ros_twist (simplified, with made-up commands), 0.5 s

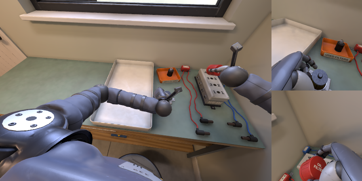R 696 -172 223, 69 38 -61, 48 -88 0, 50, tips 14 13 124, 23 78 125, 6 79 126, -10 43 56, -22 42 51. L 555 27 57, 62 -39 -68, -54 -84 0, 38, tips 15 -11 124, 15 -83 125, 7 -44 69, -10 -41 61, -21 -40 56. Base. Head 26 51. Camera 119 33 578, 56 28 -78, 44 -90 0

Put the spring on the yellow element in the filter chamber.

right_twist: {linear: {x: 0.000, y: 0.000, z: 0.000}, angular: {x: 0.00, y: 0.00, z: 0.00}}
right_gripper: {position: 0.035}
right_thumb: {thumb_x: 0.000, thumb_y: 0.000, thumb_z: 0.000}
right_index: {index_x: 0.000, index_y: 0.000, index_z: 0.000}
right_middle: {middle_x: 0.000, middle_y: 0.000, middle_z: 0.000}
right_ring: {ring_x: 0.000, ring_y: 0.000, ring_z: 0.000}
right_little: {little_x: 0.000, little_y: 0.000, little_z: 0.000}
left_twist: {linear: {x: -0.018, y: 0.017, z: 0.091}, angular: {x: 0.00, y: 0.00, z: 0.00}}
left_gripper: {position: 0.038}
left_thumb: {thumb_x: 0.000, thumb_y: 0.000, thumb_z: 0.000}
left_index: {index_x: 0.000, index_y: 0.000, index_z: 0.000}
left_middle: {middle_x: 0.000, middle_y: 0.001, middle_z: 0.005}
left_ring: {ring_x: 0.000, ring_y: 0.000, ring_z: 0.003}
left_little: {little_x: -0.001, little_y: 0.000, little_z: 0.003}
cmd_vel: {linear: {x: 0.000, y: 0.000}, angular: {z: 0.000}}
head: {pan: 0.00, tilt: 0.00}
